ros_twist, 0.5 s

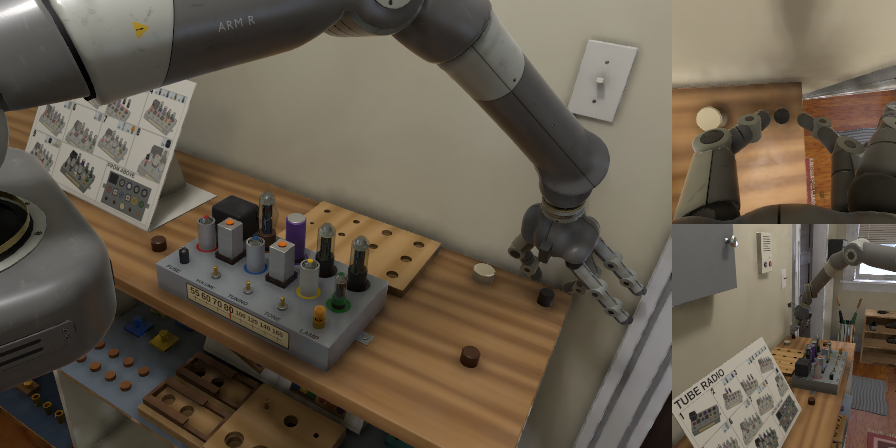R 858 -132 58, 39 4 -92, 23 -97 5, 36, tips 0 -30 176, 30 125 157, 0 28 178, -30 123 158. Base. Camera 53 -463 610, 57 63 -52, 77 -63 7

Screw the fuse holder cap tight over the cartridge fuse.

twist: {linear: {x: 0.003, y: 0.002, z: -0.057}, angular: {x: 0.00, y: 0.00, z: 0.00}}
gripper: {position: 0.036}
thumb: {thumb_x: 0.000, thumb_y: 0.000, thumb_z: 0.000}
index: {index_x: 0.000, index_y: 0.000, index_z: 0.000}
middle: {middle_x: 0.000, middle_y: 0.000, middle_z: 0.000}
ring: {ring_x: 0.000, ring_y: 0.000, ring_z: 0.000}
cmd_vel: {linear: {x: 0.000, y: 0.000}, angular: {z: 0.000}}
